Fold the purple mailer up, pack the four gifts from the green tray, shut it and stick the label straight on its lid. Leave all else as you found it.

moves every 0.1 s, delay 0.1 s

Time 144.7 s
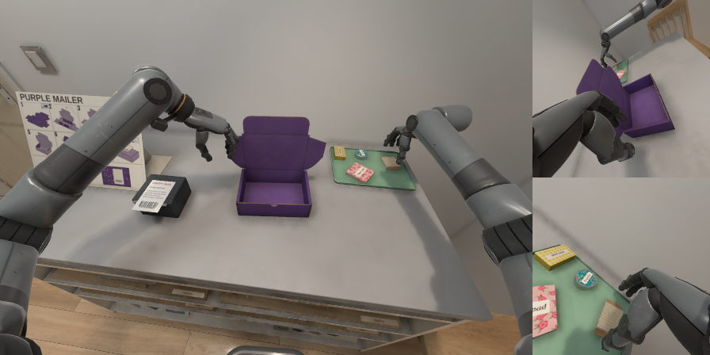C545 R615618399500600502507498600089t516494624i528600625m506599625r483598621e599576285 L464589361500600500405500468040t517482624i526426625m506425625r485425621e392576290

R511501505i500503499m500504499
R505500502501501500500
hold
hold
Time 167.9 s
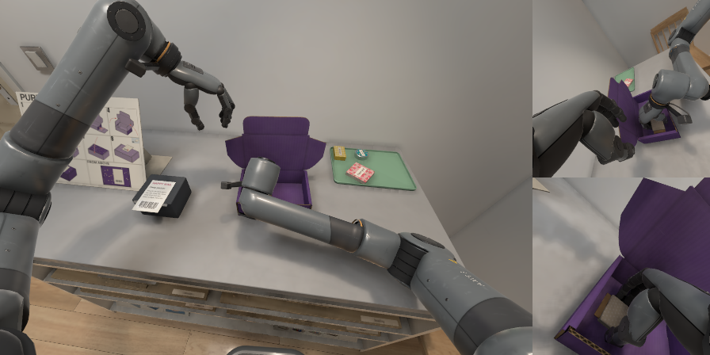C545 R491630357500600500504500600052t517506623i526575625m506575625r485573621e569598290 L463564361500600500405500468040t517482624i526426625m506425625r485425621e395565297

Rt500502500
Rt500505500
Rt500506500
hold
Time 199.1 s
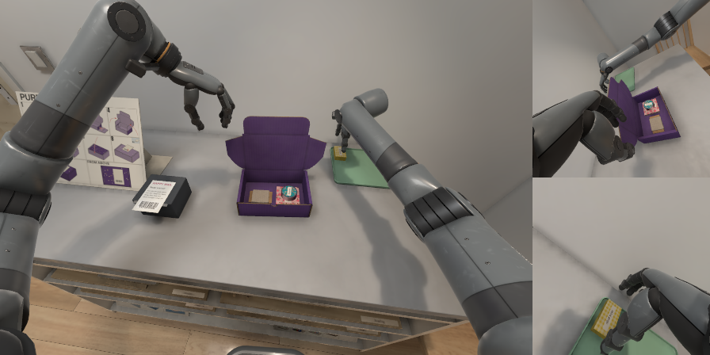C546 R570616413500600499515501599089t517493624i528599625m506600624r483600621e574578300 L463564361500600500405500468040t517482624i526426625m506425625r485425621e395565297

R501513500
R502525501
R502527501
R501520500
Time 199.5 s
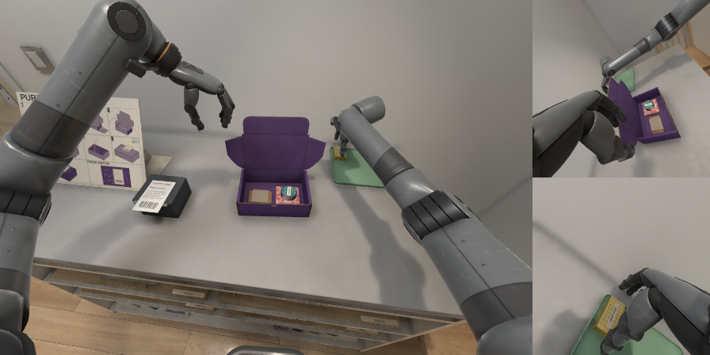C546 R570622413500600500515500599089t517493624i528599625m506600624r483600621e574580300 L463564361500600500405500468040t517482624i526426625m506425625r485425621e395565297

R500511499
hold
hold
hold
R500501500
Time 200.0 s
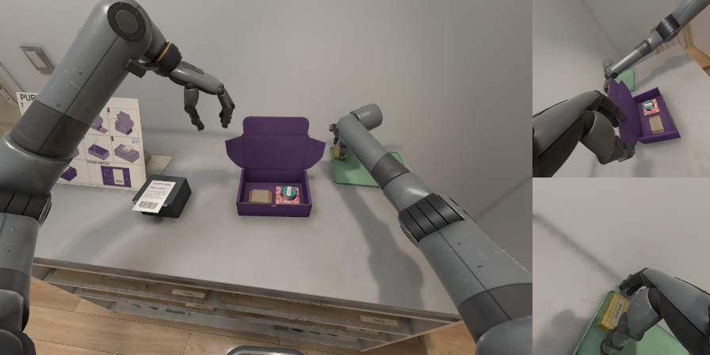C545 R570626413500600500515500599089t517493624i528599625m506600624r483600621e572581300 L463564361500600500405500468040t517482624i526426625m506425625r485425621e395565297

R500503500
R500505500
R500506500
R500506500
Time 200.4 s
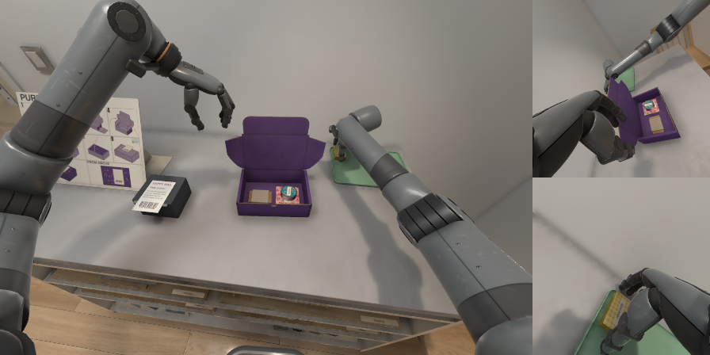C545 R570628413500600500515500599089t517493624i528599625m506600624r483600621e572581300 L463564361500600500405500468040t517482624i526426625m506425625r485425621e395565297

R500506500
R500505500
R500505500
R500506499
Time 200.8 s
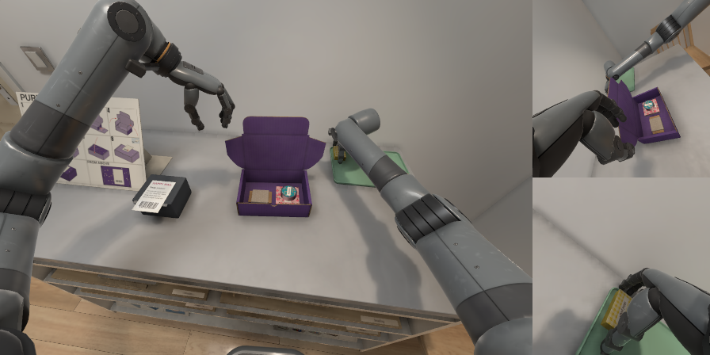C545 R570630414500600500515500599089t517493624i528600625m506600624r483600621e571582300 L463564361500600500405500468040t517482624i526426625m506425625r485425621e395565297

R500506499
R500505500
R500499500
hold
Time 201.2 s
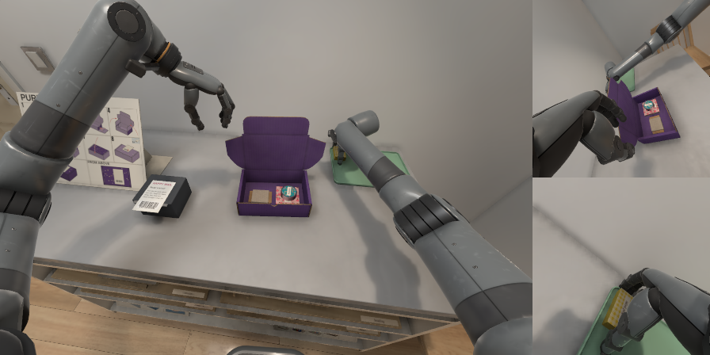C545 R570632414500600500515500599090t516493624i528600625m506600624r483600621e571582300 L463564361500600500405500468040t517482624i526426625m506425625r485425621e395565297

hold
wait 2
Rt500501500
Rt500505500i500496500m500495500r500495500
hold
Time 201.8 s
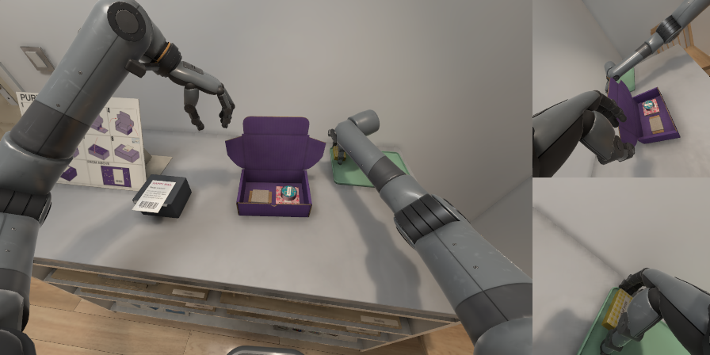C545 R570631413500600500515500599090t517493624i528600625m506600624r483600621e571582300 L463564361500600500405500468040t517482624i526426625m506425625r485425621e395565297

R500499500t500505500i500501500m500499500r500495500
Rt500505500r500495500
Rt500505500m500502500r500499500
Rt500505500r500501500
Rt500504500
